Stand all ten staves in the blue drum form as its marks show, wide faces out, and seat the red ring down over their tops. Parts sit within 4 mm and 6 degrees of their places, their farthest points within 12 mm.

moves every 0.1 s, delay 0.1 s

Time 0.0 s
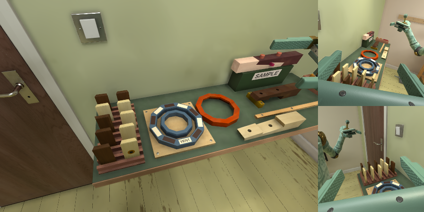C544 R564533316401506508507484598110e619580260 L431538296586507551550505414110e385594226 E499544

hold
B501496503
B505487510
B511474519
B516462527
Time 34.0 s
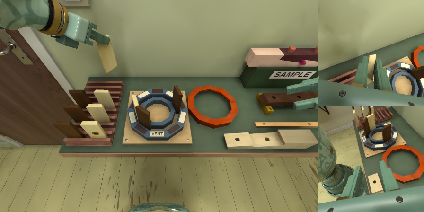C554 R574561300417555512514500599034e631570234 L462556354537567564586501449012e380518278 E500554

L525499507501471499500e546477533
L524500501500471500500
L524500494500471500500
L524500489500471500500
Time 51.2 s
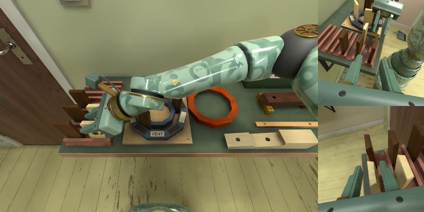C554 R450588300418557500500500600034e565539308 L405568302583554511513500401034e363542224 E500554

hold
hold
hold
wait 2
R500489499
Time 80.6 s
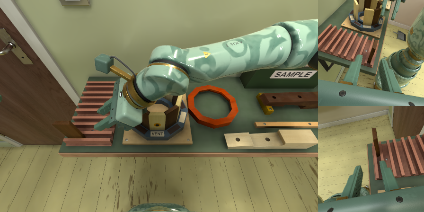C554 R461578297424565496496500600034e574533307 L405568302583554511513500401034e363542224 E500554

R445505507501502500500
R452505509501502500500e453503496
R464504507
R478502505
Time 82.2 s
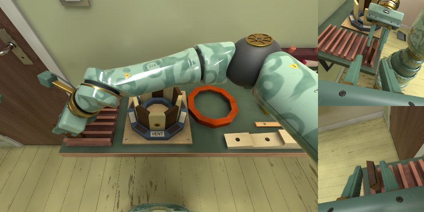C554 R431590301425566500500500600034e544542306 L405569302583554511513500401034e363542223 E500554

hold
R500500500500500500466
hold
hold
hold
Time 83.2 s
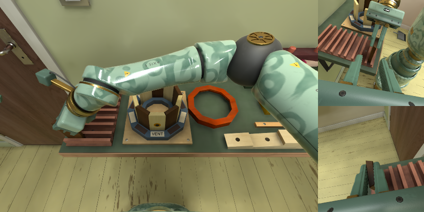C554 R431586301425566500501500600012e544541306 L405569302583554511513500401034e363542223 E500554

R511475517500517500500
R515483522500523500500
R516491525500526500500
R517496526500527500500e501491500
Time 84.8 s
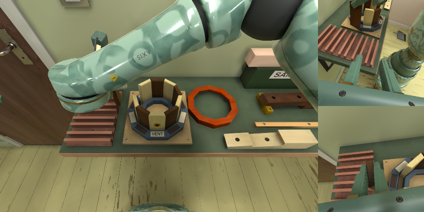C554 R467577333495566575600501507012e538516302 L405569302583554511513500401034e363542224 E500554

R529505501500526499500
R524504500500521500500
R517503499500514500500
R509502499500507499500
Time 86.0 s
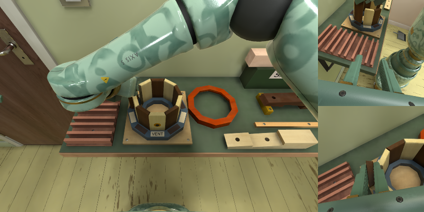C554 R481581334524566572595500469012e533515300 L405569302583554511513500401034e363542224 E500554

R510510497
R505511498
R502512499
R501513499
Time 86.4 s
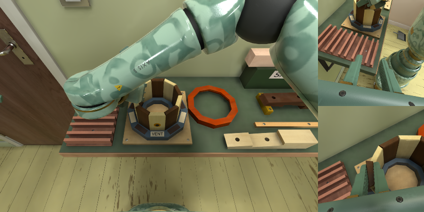C554 R484585333523566572595501468012e536517302 L405569302583554511513500401034e363542224 E500554

R500512499
R500508499
hold
hold
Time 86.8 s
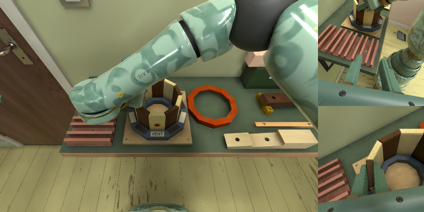C554 R484589333523566572595501468012e535520302 L405569302583554511513500401034e363542224 E500554

R501501500499500500522
hold
R500500500
hold
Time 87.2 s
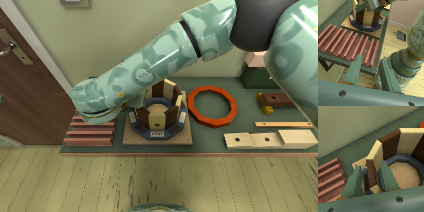C554 R485590333523566571595500468034e535520302 L405569302583554511513500401034e363542224 E500554

R500493499
R500482500
R503475502500496500500
R508474506501489500500e525476501 Le500501500
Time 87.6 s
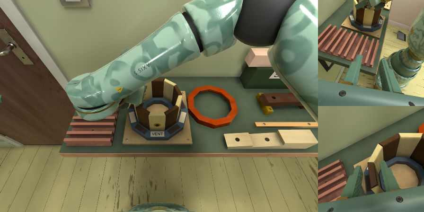C554 R484585333523566571595500469034e536518302 L405569302583554511513500401034e363542224 E500554

R513480509500482500500e535474501
R515488511500479500500e539476500
R516493511500478500512e544487502
R516495510500478500500e549496503
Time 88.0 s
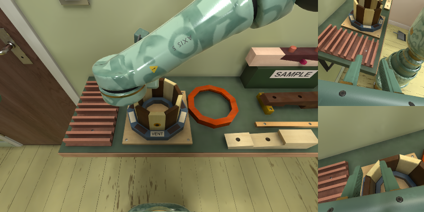C554 R490577337503566575600501496035e549507302 L405568301583554511513500401034e363543223 E500554

R515495509500477500500e552503502
R515495509500477500500e554505499
R516495508500477500500e553507495
R517495508500477500500e552507491
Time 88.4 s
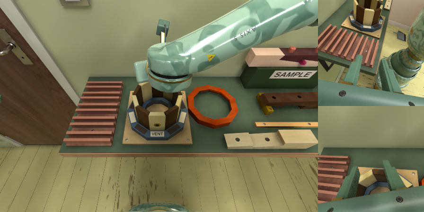C554 R496575341478566572596500530046e571507302 L405569302583554511513500401034e362543223 E500554

R518496506499477500500e549509488
R519496503499478500500e546507485
R522498498500477500500e545505481
R526501492500477500500e541499477
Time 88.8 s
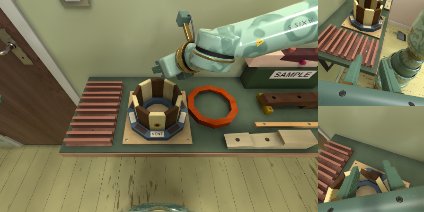C554 R504574343455566560580500560046e593511297 L405569302583554511513500401034e362543224 E500554

R531505485500478501500
R536507476500479501500e541502469
R539512469500481500500e542507466
R539517468500483500500e539515466
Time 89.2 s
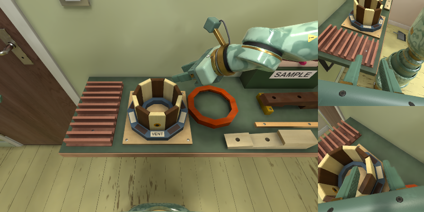C554 R519576335438566543557500582046e611511285 L405569302583554511513500401034e363543223 E500554

R537524470499486500500e537530467
R535530472499490500500e535539466
R532536474499493500500e527542468
R528539478e521540470
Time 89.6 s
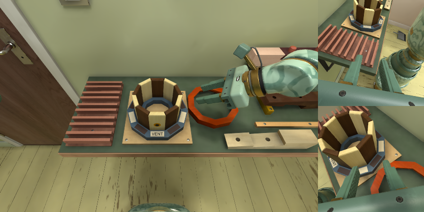C554 R534586322431565531542500591046e627522270 L405568301583554511513500401034e362542223 E500554

R524537482500498499500e514531475
R518529487e508522482
R511517493e504510490
hold
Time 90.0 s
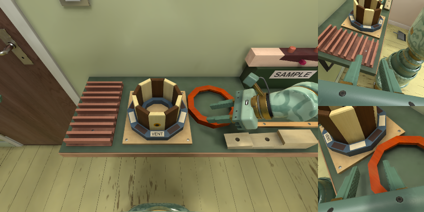C554 R544601316430566529539500592046e634536259 L405569302583554511513500401034e362543224 E500554

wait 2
R500500499
hold
R500501500
R498507501
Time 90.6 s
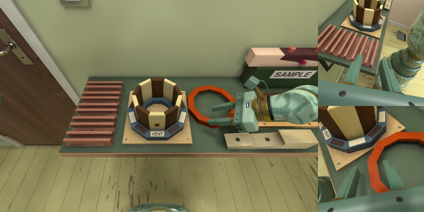C554 R544602316431566529539500592046e634537258 L405569302583554511513500401034e362543224 E500554

R496514501
R495517501
R496515502
R498509500
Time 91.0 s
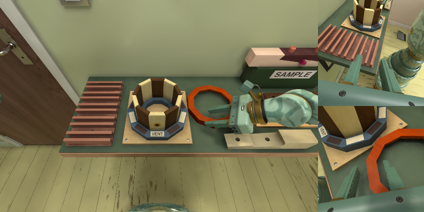C554 R543607316431566529539500592046e633539261 L405569302583554511513500401034e362543223 E500554

hold
R500500500
R500499500500500500460
R500499500500500500460
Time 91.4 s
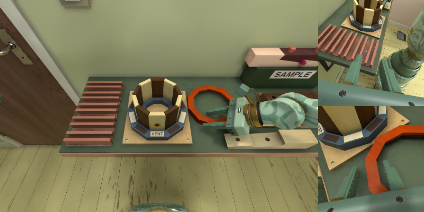C554 R542609317431566529539500592046e632539263 L405569302583554511513500401034e362543224 E500554

R500499500500500500461
hold
hold
hold
R500489500
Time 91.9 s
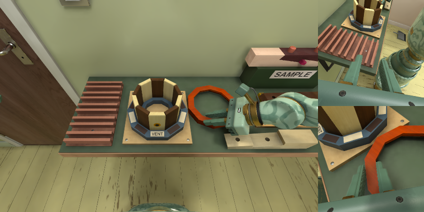C554 R542609317431566529539500592021e632539263 L405569302583554511513500401034e362543223 E500554

R500476500
R498462500
R496452499
R495448499e504485490
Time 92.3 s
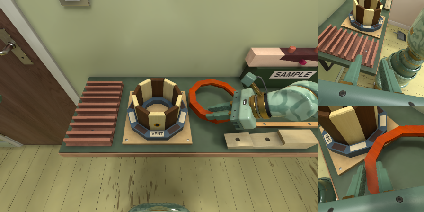C554 R542597317431566529539501592021e633537260 L405569302583554511513500401034e362543223 E500554

R493447499e502483494
R485451497501498500500e498483503
R475458494501496501500e493483513
R463473491501492501500
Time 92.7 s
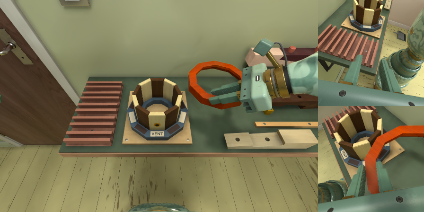C554 R536576315430566528538501593021e634530258 L405569302583554511513500401034e362543224 E500554

R454489488501490500500
R449498486501489500500
R448501485501488501500e468489543
R450504484500485501500e463494542
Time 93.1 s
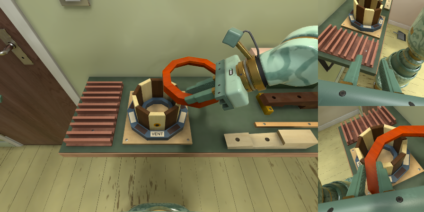C554 R517572310427566517523500597021e625524273 L405569302583554511513500401034e362542223 E500554

R455506486500484501500e464500537
R467506490501487501500
R480505493501491501500
R491502496
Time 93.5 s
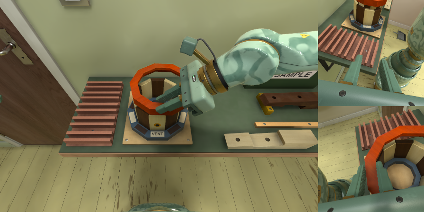C554 R500574305425566501503501600021e611522288 L405569302583554511513500401034e363543223 E500554

R498500499501499500500
hold
hold
R500505499501499501500
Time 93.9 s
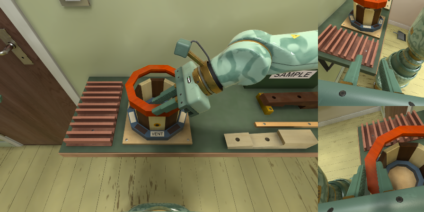C554 R498575304425566500500501600021e609523291 L405569302583554511513500401034e362543224 E500554

R499509499
R500510499
R500509500
R500508500
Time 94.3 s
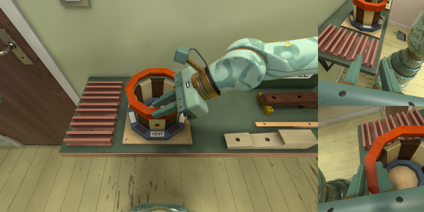C554 R498578304424565499500500600021e609525291 L405569302583554511513500401034e362543223 E500554

R501507499
R501506499
R501506500
R500506500
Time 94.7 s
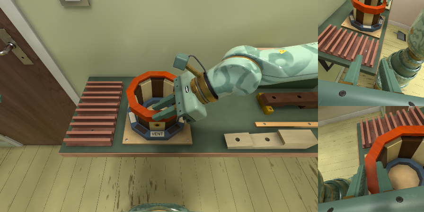C554 R498582304424565500499500600021e608527292 L405569302583554511513500401034e362543224 E500554

R500506499
R500504499
hold
hold
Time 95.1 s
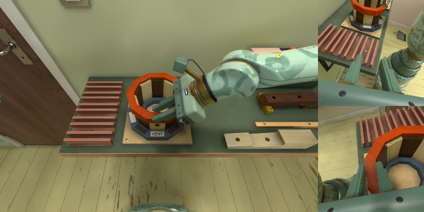C554 R498583304424565500500500600021e608528292 L405569302583554511513500401034e363543224 E500554

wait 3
R500501500500499500510
R500501500500499500509
hold
hold
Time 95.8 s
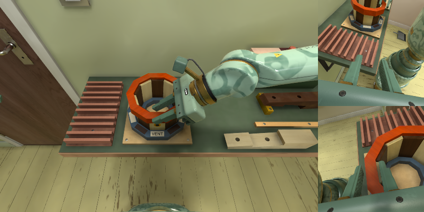C554 R498584304424565499499500600031e608528292 L405569302583554511513500401034e362543224 E500554

R500497499
R501490499
R504482500
R516477500
